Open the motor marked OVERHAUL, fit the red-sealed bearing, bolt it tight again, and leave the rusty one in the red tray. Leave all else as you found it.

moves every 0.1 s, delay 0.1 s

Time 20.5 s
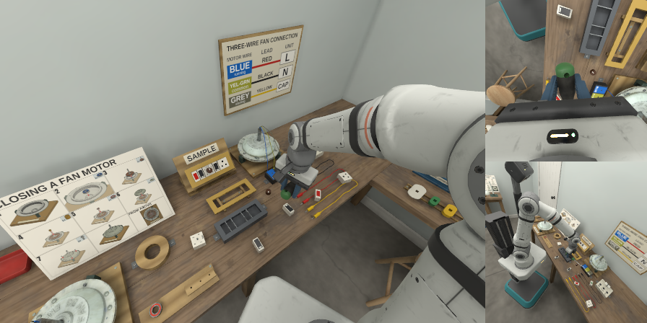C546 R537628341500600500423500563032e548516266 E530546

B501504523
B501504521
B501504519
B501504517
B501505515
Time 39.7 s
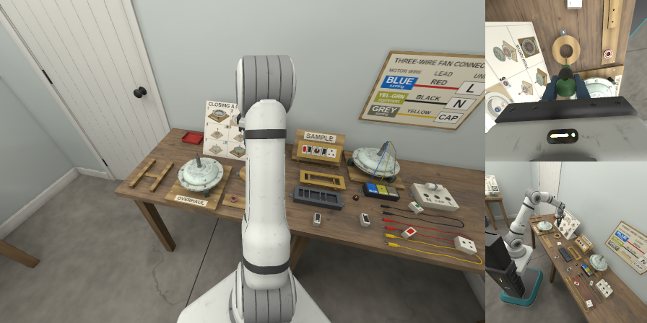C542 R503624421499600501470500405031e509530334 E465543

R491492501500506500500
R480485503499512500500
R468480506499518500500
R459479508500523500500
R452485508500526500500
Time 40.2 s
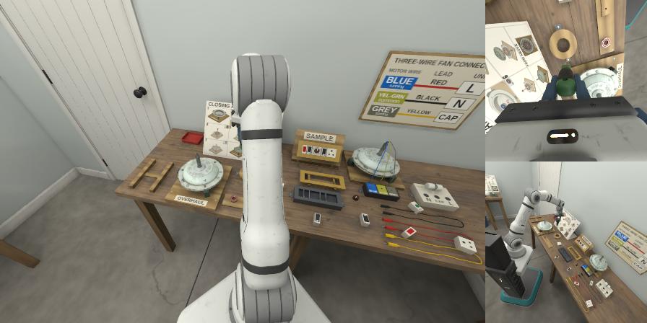C542 R495619422500600500455500411031e506531334 E465543

R449491508500527500500
R450498509500525500500
R455502508500522501500
R465502506500517501500
R477501504500512501500
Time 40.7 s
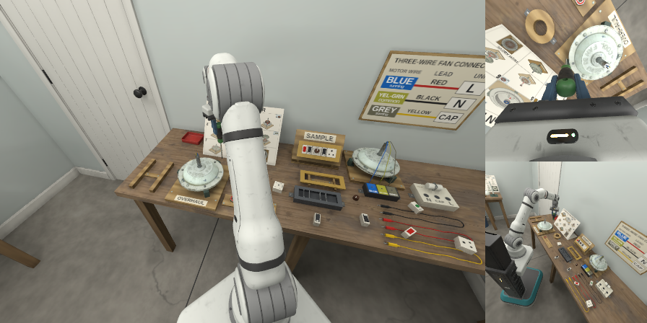C542 R470615425500600500420500440031e496535338 E465543

R488500502500506500500
R496500500500502500500
hold
hold
hold
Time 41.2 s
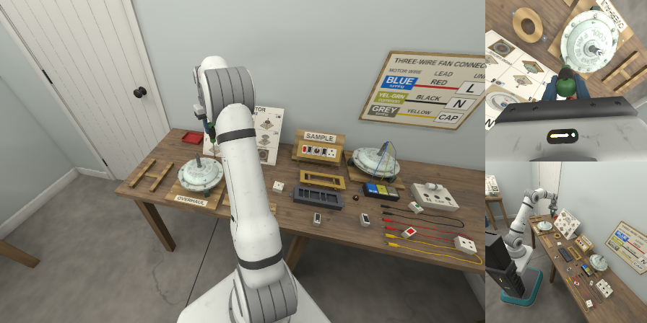C542 R463616426500600500414500449031e493537340 E465543

hold
R500501500
R500503500
R499505500
R499505500
R499505500
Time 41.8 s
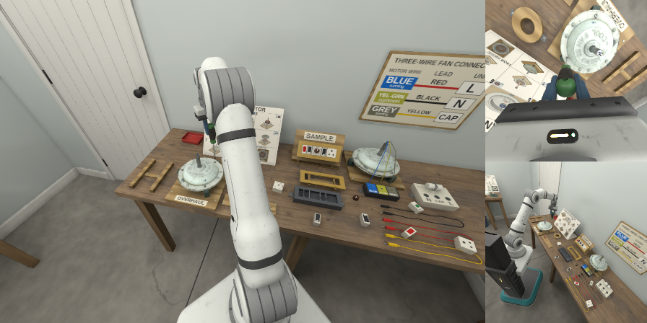C542 R463617426500600500414500449031e493537341 E465543

R500505500
R499505500
R499505500
R499505500
R500505501
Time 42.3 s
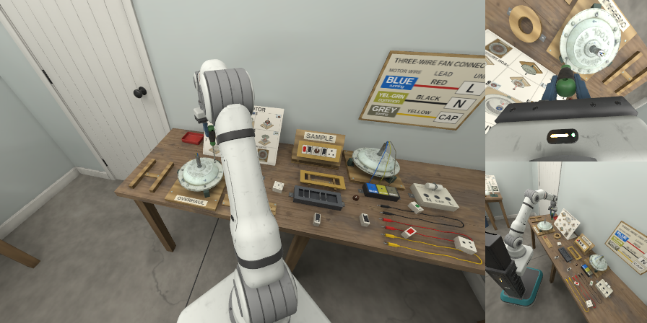C542 R462620427500600500414500449031e492538341 E465543

R500506500
R500506500
R500505500
R501506500
R500500500
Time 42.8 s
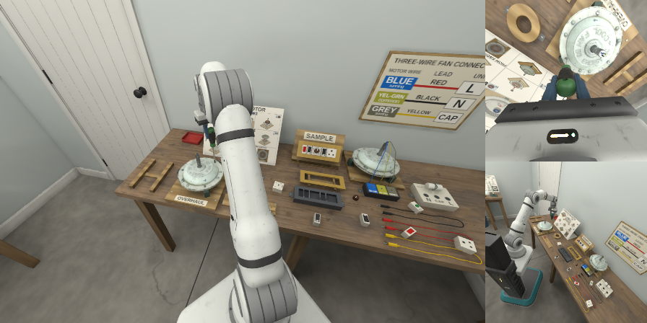C542 R462622427500600500414500449031e492539342 E465543

hold
hold
hold
hold
hold
R501503500500476500500
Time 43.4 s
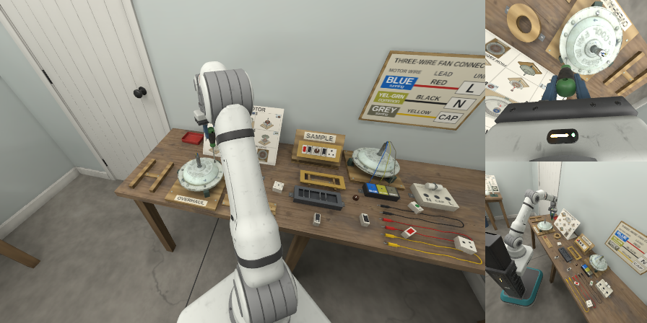C542 R462622427500600500414500449031e492539342 E465543

R501505500500453500500
R500506500500444499500
R499506501500443499500
R499506501500442499500
R500505501500442500500
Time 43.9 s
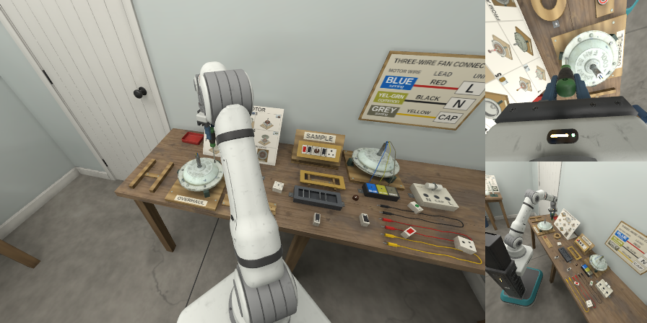C542 R462622427500600500471500404031e492539343 E465543

R500505500501442500500
R499505500501443500500
R499505500500443499500
R499505500500442500500
R499505500500442500500
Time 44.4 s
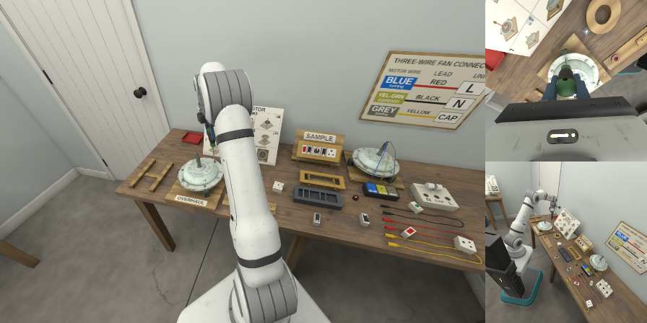C542 R462622427500600500561500420031e491539343 E465543

R499505500500443500500
R499505500500443500500
R499505499500442500500
R500505499500442500500
R499505500500443500500
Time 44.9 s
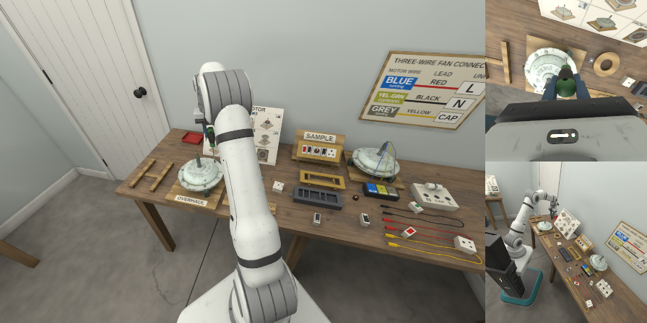C542 R462622427501600500599499513031e491539342 E465543

R500505500499443500500
R500505500499442500500
R500505499499442500500
R500505499499443500500
R500505499499443500500
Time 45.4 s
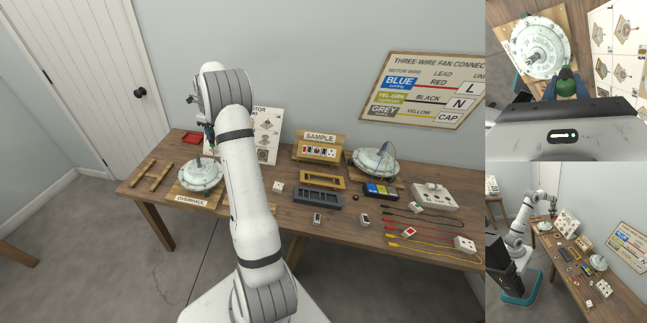C542 R462622427500600501538499592031e492538342 E465543

R500505499499443500500
R500505500499442500500
R500505500499442499500
R500505500499443499500
R501505500499443499500
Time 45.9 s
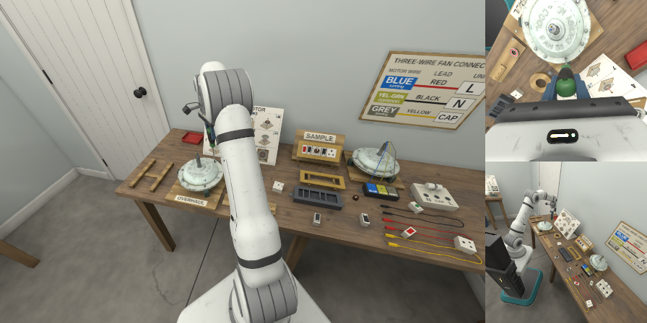C542 R462622427500600501431499573031e492538342 E465543

R501505500499442499500
R501505500499446499500
R501505500500466499500
R501505500499487499500
hold
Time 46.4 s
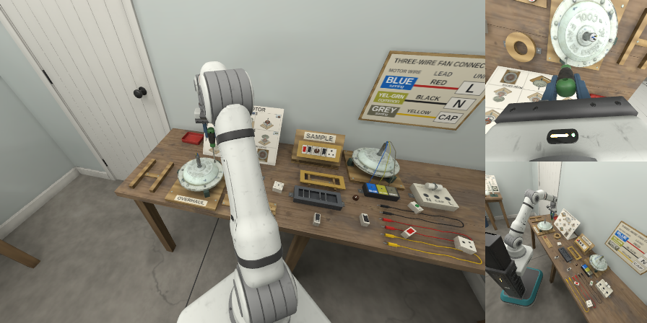C542 R462622427500600501400500490031e492538342 E465543

hold
R500500500
R501495500500504500500
R501494500499525500500
R501495499500548500500
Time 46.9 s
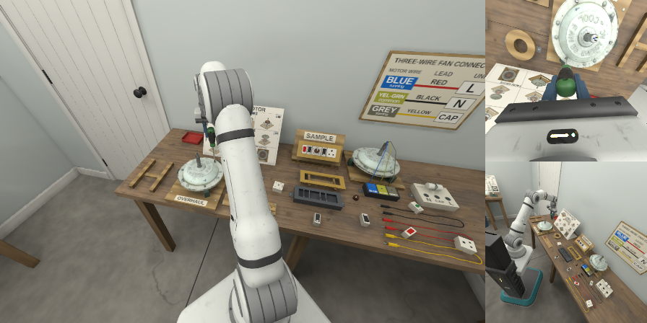C542 R462622427500600500400500490031e492538341 E465543

R500499499500559500500
R499500499500560500500
R500499499499560500500
R500499499499561500500
R499500500500561500500
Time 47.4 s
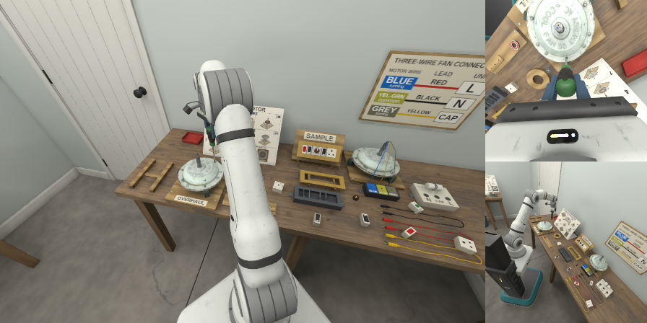C542 R462621426500600500438500578031e492538341 E465543

R499500499500561500500
R499500499500561501500
R500499500500561501500
R500499500500562500500
R499500500499562500500
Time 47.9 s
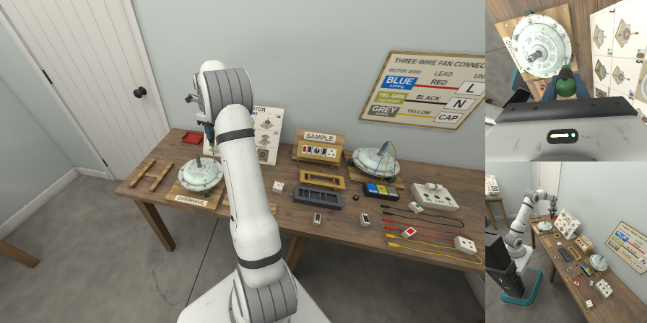C542 R462621426500600500543500590031e492538341 E465543

R499500500499561501500
R500500501500561501500
R500499501500561500500
R499499500500561500500
R500500501500561500500
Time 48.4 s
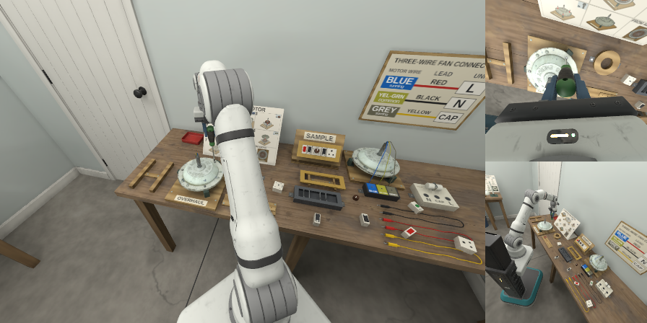C542 R462621427500600500600500499031e492538342 E465543

R501500501500561501500
R501500501500561501500
R500499500500561501500
R500499500500561500500
R501499500499557500500
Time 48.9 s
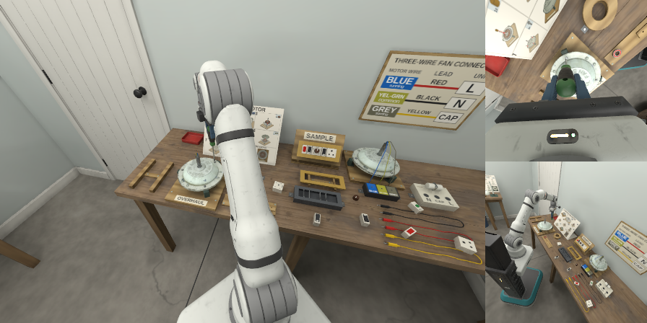C542 R462621427500600500543500410031e492538342 E465543

R501500500500537500500
R500500500500514500500
hold
R500499500
hold
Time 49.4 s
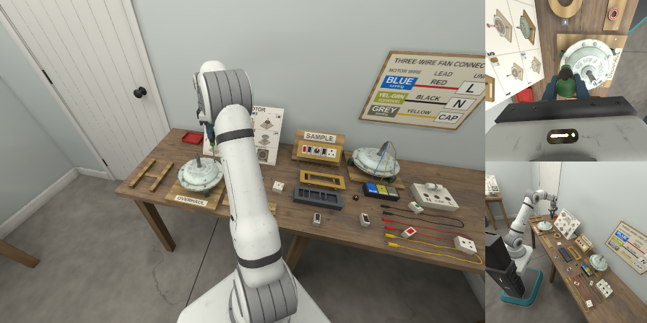C542 R462621427500600500489500401031e492539342 E465543

R500500500
R500502500
R500505500
R500507500500496500500
R499506500500476500500
R499504500501453500500
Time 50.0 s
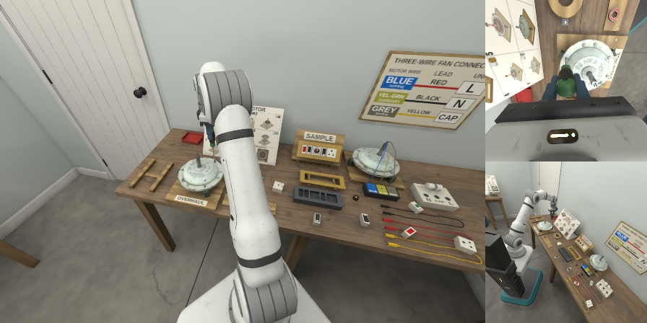C542 R462622427500600500492500400031e491539343 E465543

R499504500501441500500
R499504500500438500500
R499504500500438500500
R499504499500438501500
R500504499500438501500
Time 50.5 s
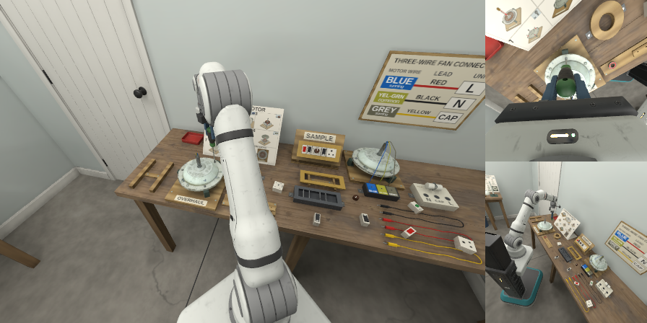C542 R462622427501600500579499439031e491539342 E465543

R499504499500438501500
R499504499500439500500
R499504499500438500500
R500504499500438500500
R500504499499438500500
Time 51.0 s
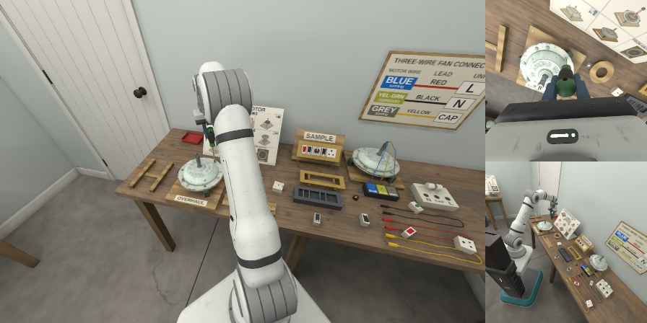C542 R462622427501600501590499544031e491538342 E465543

R500504500499438500500
R500504500499438500500
R501504500499438500500
R501504499500438500500
R501504500500438500500
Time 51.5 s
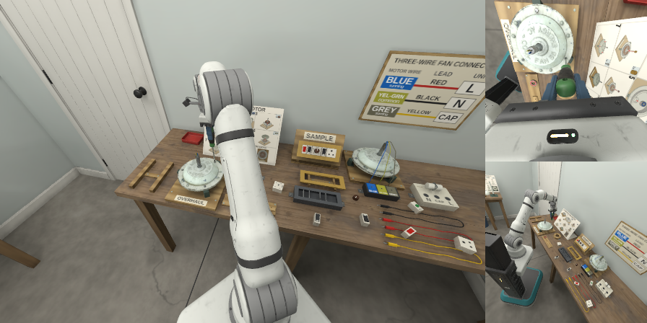C542 R462622427500600501499499600031e492538342 E465543

R500504500500439499500
R500504501499439499500
R500504501500438499500
R500504500500438499500
R500504500500442499500
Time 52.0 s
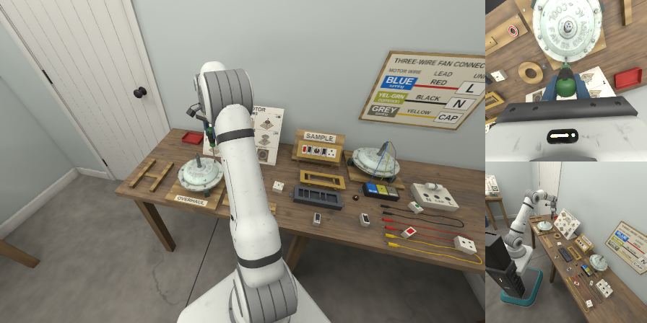C542 R462622427500600500409500542031e492539342 E465543

R500504500500463500500
R501504501500486500500
R501504500500497500500
hold
hold
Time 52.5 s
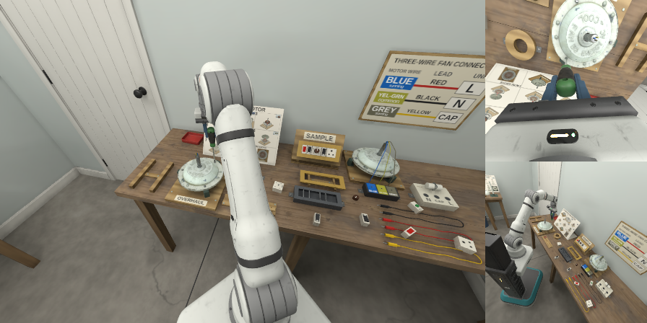C542 R462622427499600500401499488031e492539342 E465543

R500499500
R500495500500504499500
R500494500500525500500
R500496499500547500500
R501499499499559500500
